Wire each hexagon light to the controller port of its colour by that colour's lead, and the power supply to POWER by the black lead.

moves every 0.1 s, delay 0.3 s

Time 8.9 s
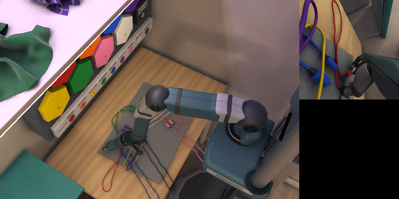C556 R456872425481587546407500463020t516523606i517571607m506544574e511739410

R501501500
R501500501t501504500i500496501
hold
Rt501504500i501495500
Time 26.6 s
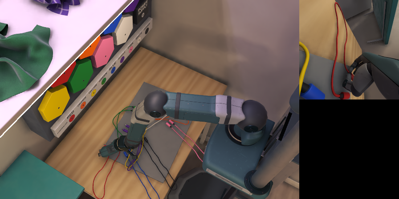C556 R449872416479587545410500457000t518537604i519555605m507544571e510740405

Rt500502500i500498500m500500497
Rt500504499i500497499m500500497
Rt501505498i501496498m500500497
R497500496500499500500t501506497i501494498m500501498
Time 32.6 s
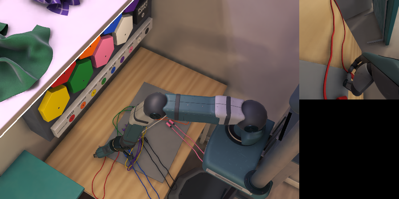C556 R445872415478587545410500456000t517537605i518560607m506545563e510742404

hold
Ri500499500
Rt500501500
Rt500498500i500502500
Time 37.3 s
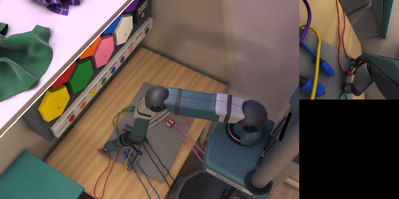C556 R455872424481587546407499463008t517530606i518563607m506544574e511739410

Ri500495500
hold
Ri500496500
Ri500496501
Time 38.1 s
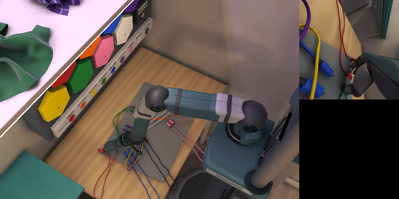C556 R455872424481587546407499463007t517527606i519555607m506544574e511739410

Ri501494496m500500497
Rt500507497i501491496m500500497
Ri502491496m500500497
Rm500500497
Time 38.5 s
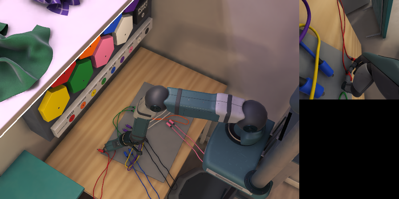C556 R456872424481587546407499463003t518532606i519555607m507544572e511739410

Rm500500497
hold
R501500500t501510494i502485491m500500497
R501494501t501515491i503481487m500500497
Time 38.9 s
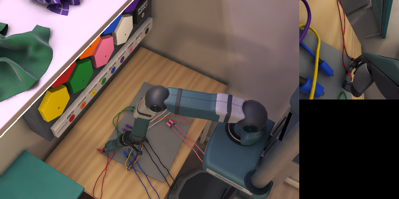C556 R455872424481587546407499463002t518533606i520556608m507544568e511739410

R500481501t501516490i503480486
R500466501t501514492i504481488m500501498
R502457498501498499500t500510494i503485491m500501498
R504452493503495497500t500508495i502486492
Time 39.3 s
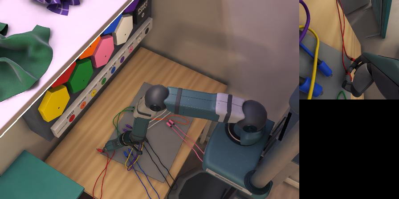C556 R456870424481587546407500463002t518533607i519556609m507544565e511737410

R507449486505491494500t500511493i503485490m500501499
R511449477507486490500t500513492i503483488
R514450471509482488500t501515491i503482487
R515450469510480488500t502516490i504480485
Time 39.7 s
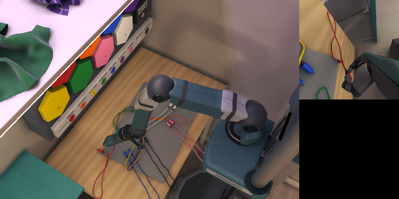C556 R457851422481586548409503458002t518533607i520555609m507545563e513720408

R515450469509479488500t502518488i505479483
R516450469509479488500
R515450469509478489500
R513450469509477489500
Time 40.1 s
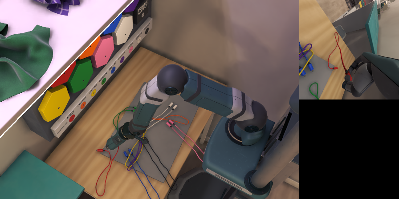C556 R462832411481583553423521440002t518533607i518556609m507545562e521697400

R502454476508480489500
R484460489507484490500
R467472505505491493500
R456487518502499496500
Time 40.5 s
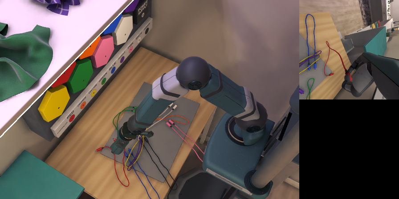C556 R468808397475578557454543422002t518533607i518555609m507545562e535678393

R451498526501504498500
R451503529500505500500
R452504529500505501500
R453504528500505501500
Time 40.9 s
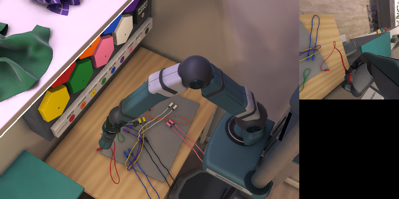C556 R454798401476577560465551421002t518533607i518555609m507545562e536677392

R458503526500504501500
R466503521500503501500
R478502514
R491500506
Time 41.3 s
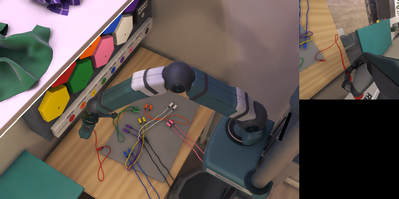C556 R433799413481577561460551424002t518533607i518555609m507545562e525690398

Rt500517489i505480484
Rt500512492i504483487
R500500500t499508495i503486491m500500499
Rt499507495i503487491
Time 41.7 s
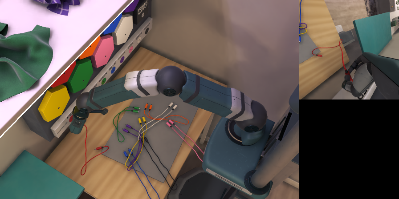C556 R425800418482577562458551425002t518533607i518555609m507545562e520699400

hold
Rm500500501
hold
R498498500500499499500
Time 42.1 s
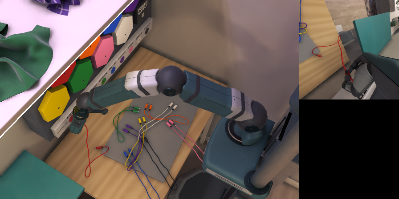C556 R425800418482577562458551425002t518533607i519555609m507545562e520699400

R494496500501497497500
R493495500501497497500
R496497500
R499499500
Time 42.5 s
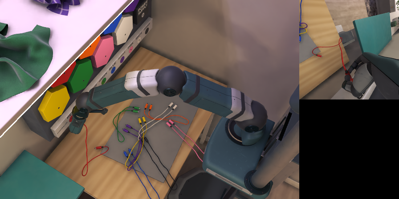C556 R425799418482577562459551424002t518533607i518555609m507545562e519699400

hold
hold
hold
hold
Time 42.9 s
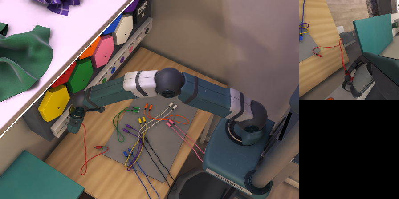C556 R423798417482576562462553424002t518533607i518555609m507545562e518701400

R500500500500501501500
R499500501
R498500502500501501500
R497500502
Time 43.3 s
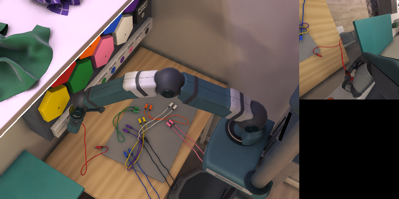C556 R423798417482576562462552424002t518533607i518555609m507545562e518701400

R497500503t498508495i503486490
R497500503t499510494i504484489
R496500502t499512493i504483488
R496500500t499514492i504481486
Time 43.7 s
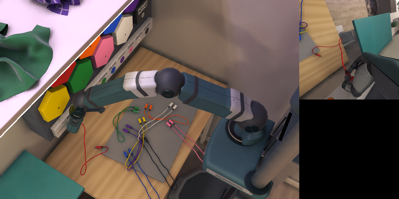C556 R423798418482576562460552424003t518533607i518555609m507545562e518701400

R496499501t500516490i505480484
Rt499518489i505479483
R496499503
hold
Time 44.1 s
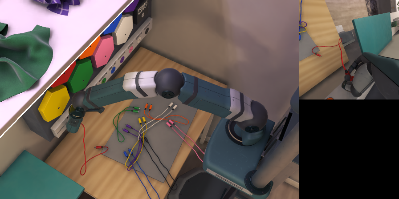C556 R422799418482576562460552424002t519533607i519555609m507546562e518702401

R496498502
hold
hold
R501500500
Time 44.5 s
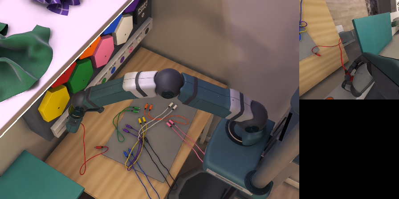C556 R422799418482576562460552424002t519533607i519555609m507546563e518702401

R504500498
R504500497
Rt499514492i504481486
R502500498t500514492
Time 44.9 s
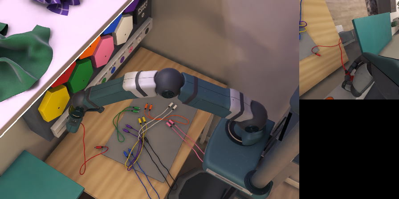C556 R422799418482576562460552424002t518533607i519555609m507546563e518702401

Rt499510495i503485489m500500499
Rt500506497i502487491
hold
Rt502506497
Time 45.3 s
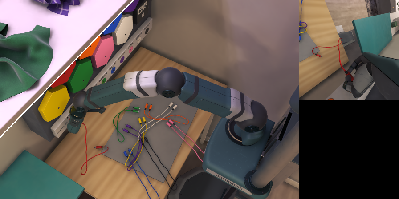C556 R423799417482576562460552424001t516533607i519555609m507546563e519700400

Rm500500501
hold
R500501501500501501500
R501502502499504503500
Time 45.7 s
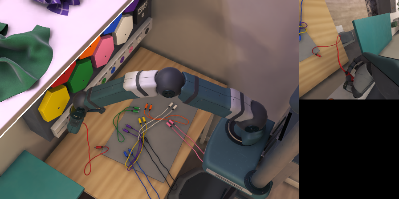C556 R423799417482576562460552424001t515534607i521554609m507545562e519700400

R501503503498505504500
hold
R499500502
R498500502500500500500
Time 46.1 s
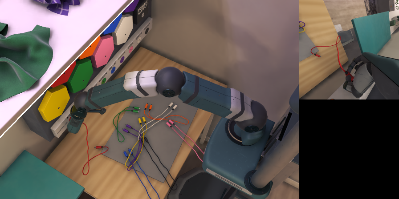C556 R423799418482577562456550425001t515534607i521554609m507546563e519700401

R497500502t503507497i501487490
R496500503t503509495i502485488
Rt503511495i502483487
R496500502t502513493i504482485
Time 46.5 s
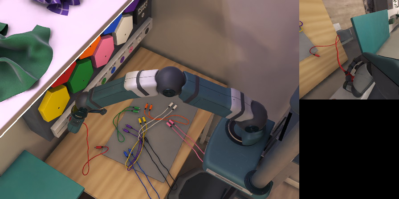C556 R423800418482577562454549426001t515534607i521555609m507546563e519700401

R497500501t501515492i505480484
Rt501517491i505479482
R497498501
R496496501
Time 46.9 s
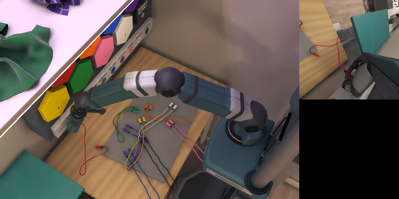C556 R422800419482577562454549426001t518533607i519554609m507546563e519701401

R495495500
R495495501
hold
hold
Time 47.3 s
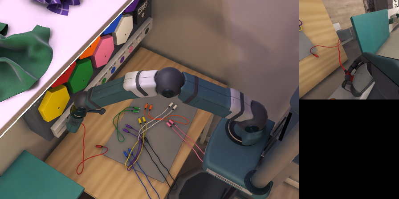C556 R422800419482577562455549426001t518533607i519554609m507546563e518701401

hold
hold
R497497501
hold
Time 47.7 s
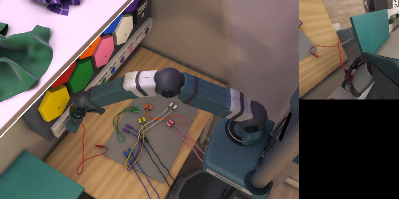C556 R422799419482577562455549426001t519533607i519554609m507546563e518701401

hold
hold
hold
R501499500
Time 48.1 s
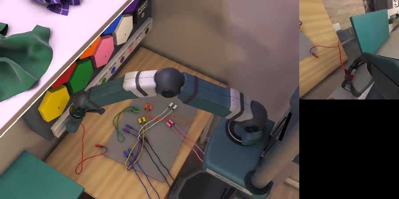C556 R422799418482577562455549426001t519533607i519554609m507546563e518701401

R505500498
hold
R503500498
Rt501515492i505480483
Rt500510495i504483486m500500499
Rt499506497i503486489
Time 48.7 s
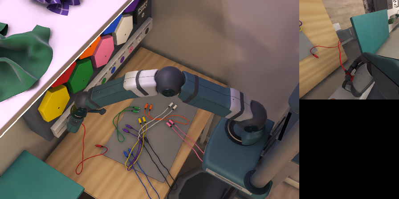C556 R423800418482577561454549426001t518533607i519554609m507546563e519700401

Rt499505498i503487490
hold
Rm500500501
hold
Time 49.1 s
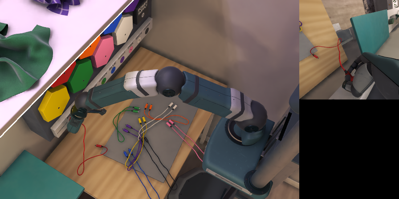C556 R423800418482577561454549426002t517533607i519554609m507546562e519700401

R501501501500499499500
R501503503501498498500
R500503503501498498500
R499502502
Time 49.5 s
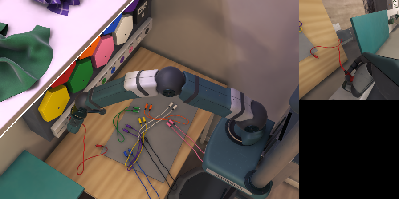C556 R423800418482577561454549425002t517533607i519554609m507545562e519700401

R499501502
R498500502
R497500502t500508496i503485488
R497500503t500510495i504484487
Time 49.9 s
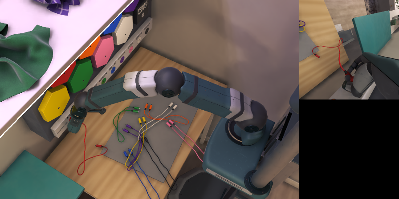C556 R423800419482577562457550425002t517533607i519554609m507546563e518701401

R496500503t500512494i504482486
R496500501t500514493i504481484
R496500500t500516491i505480482
R497499501t500517491i505479482
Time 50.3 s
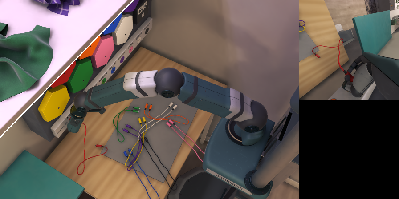C556 R423801419482576562457551425002t518533607i519554608m507546563e518702401

R496497501
R496496500
R495494500
R494494500
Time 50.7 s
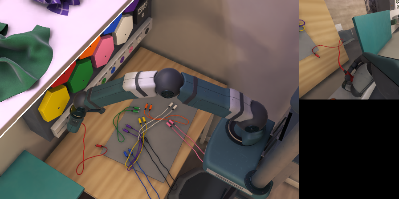C556 R422801419482576562457551425001t518533607i519554608m507546563e518703401

R494494500
hold
hold
hold
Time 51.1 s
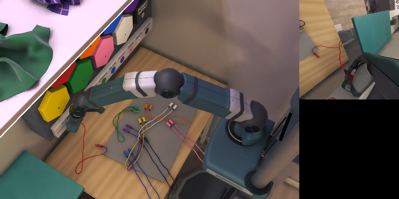C556 R422800419482577562458551425001t518533607i519554608m507546563e518702401

hold
hold
R501498499
R505500498
R505500498
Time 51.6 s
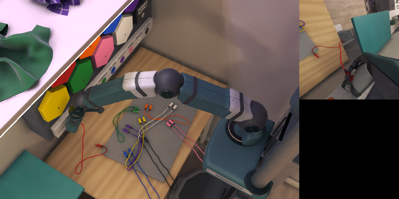C556 R422799419482577562458551425002t519533607i519554609m507546563e518702401

hold
hold
Rt501515493i505480483
Rt500510496i504483486m500500499
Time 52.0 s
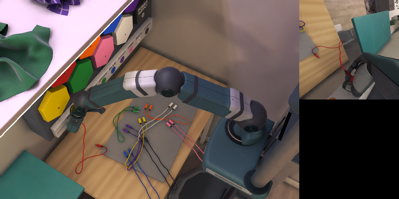C556 R423800419482577562457550425001t517533607i519554609m507546563e518701401

Rt500506498i503487490
Rt500505498
hold
hold
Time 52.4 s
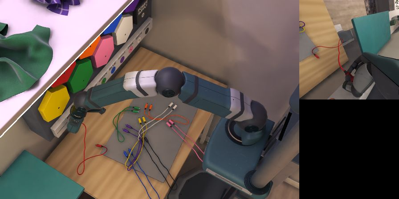C556 R423799418482577562457550425002t516533607i519554609m507546562e519701401

R501502501500501501500
R501504502500502502500
R501503502
R499501502
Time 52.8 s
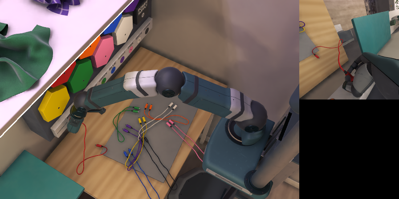C556 R423799418482577562457550425002t516533608i519554609m507546562e519701401

R498500502500500500500
R498500502
R497500502t500507497i503486489m500500501
R497499503t501509495i504485487
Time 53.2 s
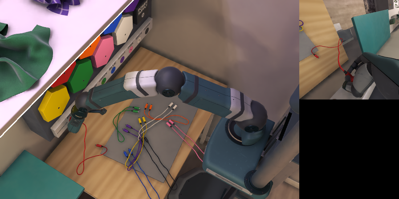C556 R423801419482577562455549425002t516533608i519554609m507546562e519701401

R497500502t501512494i504483486
R497500500t501514493i504482485
R497499500t501516492i505481484
R497498501t501517491i505479482
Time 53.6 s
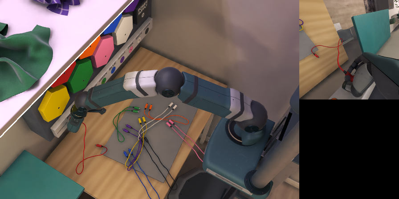C556 R423801419482576562455549426002t517533608i519554608m507545562e518701401

R496497501
R496495500
R495493499i505480482
R495493499
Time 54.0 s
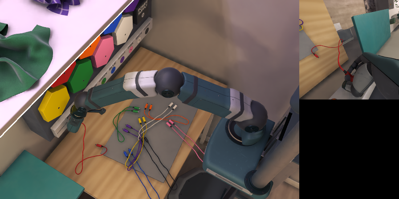C556 R422801419482576562455550426002t518533607i519554608m507546563e518702401

R495494500
hold
hold
hold
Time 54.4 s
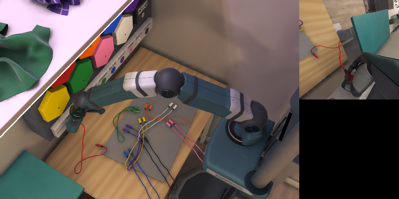C556 R422800419482577562455550425002t519533607i519554608m507546563e518702401

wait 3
R501498499
R504500498
R505500498
hold
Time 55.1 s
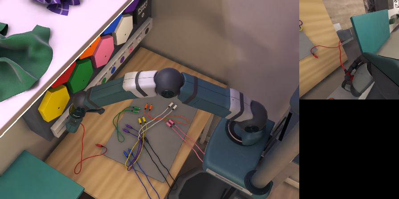C556 R422800419482577562455549425002t519533607i519554608m507546563e518702401

hold
Rt500515493i505480483
Rt499510495i504483486m500500499
Rt499506498i503487490
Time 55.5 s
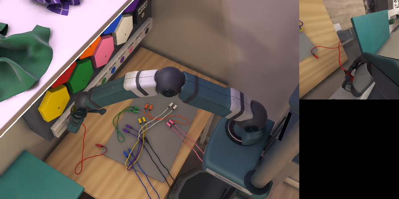C556 R423800418482577562455549425001t518533607i519554608m507546563e519700401

hold
hold
Rm500500501
hold
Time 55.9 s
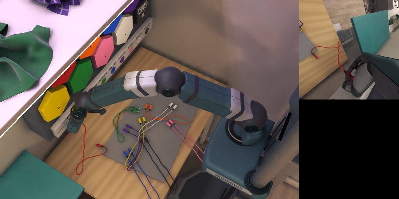C556 R423800418482577562455549425002t517533607i519554608m507546562e519700401

R501503502500499499500
R501505504501498498500
R500504504
hold
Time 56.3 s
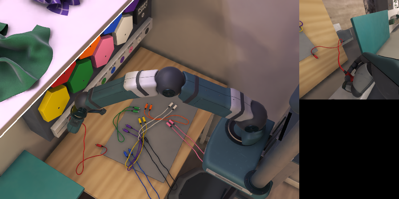C556 R423800418482577562455549425002t517532608i519554608m507545562e519700401

R499500501
R497500501
R497500503
R497499503t500508496
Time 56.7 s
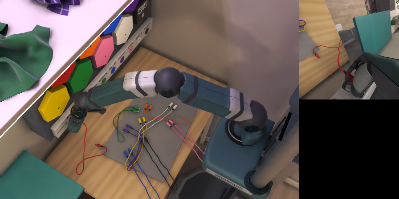C556 R423801419482576562457551425002t517532608i519554608m507546563e518702401

R497500501t500510494i504485488
R496501500t500512493i504484487
R496500500t500514492i504482486
R497498501t500516491i505481484
